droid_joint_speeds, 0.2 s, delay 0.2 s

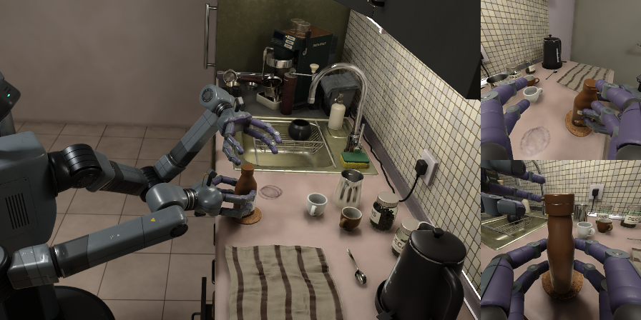R joints 87 -22 -84 62 -83 20 -103, 405 604 79, 3 97 -24, 100 -3 0, 37, tips 23 -28 175, 22 28 175, -22 29 175, -22 -28 175. L joints -24 43 94 105 -84 86 -122, 350 684 182, 97 -2 -26, -2 -100 0, 119, tips 22 69 176, 22 -69 176, -22 -69 176, -22 69 176. Torso joints 398. Camera 1255 -72 853, -68 52 -52, 58 82 7

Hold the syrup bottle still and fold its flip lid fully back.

[0.00, 0.00, 0.00, 0.00, 0.00, 0.00, 0.00, 0.85, 0.000, 0.000, 0.000, 0.000, 0.000, 0.000, 0.000, 0.000, 0.000, 0.000, 0.000, 0.000, 0.02, 0.02, -0.09, -0.02, -0.01, -0.06, -0.02, 0.21, 0.000, 0.000, 0.000, 0.000, 0.000, 0.000, 0.000, 0.000, 0.000, 0.000, 0.000, 0.000, 0.000]
